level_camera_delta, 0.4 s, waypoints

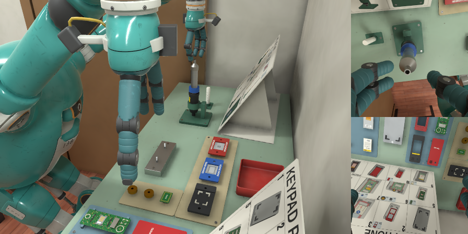R -45 195 308, 0 100 0, 9 0 100, 126, tips 0 -75 146, 12 74 147, -12 74 147. L 62 297 962, 0 100 1, -47 1 -88, 41, tips 0 31 146, 12 -28 147, -12 -28 147. Base. Camera 552, -1 49 87, 100 1 0

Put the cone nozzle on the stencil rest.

R500500500 L500538501500500500485t500492500i500508500m500508500 B500500500
